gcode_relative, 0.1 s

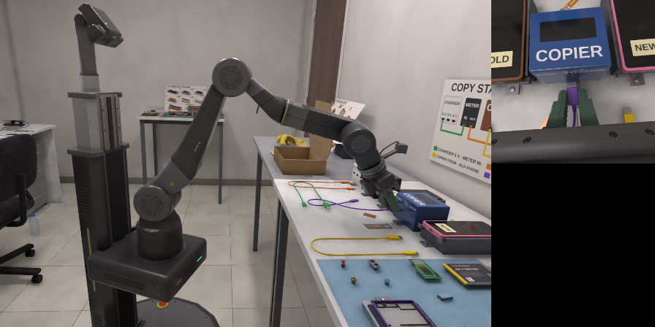R 737 122 53, 52 23 -82, 40 -92 0, 15. Base. Camera 596 -755 382, -31 91 -27, 94 33 4

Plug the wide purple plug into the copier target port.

G91 G1 X2.8 Y1.6 Z0.0 A-0.1 B0.1 C-0.2 S0.1
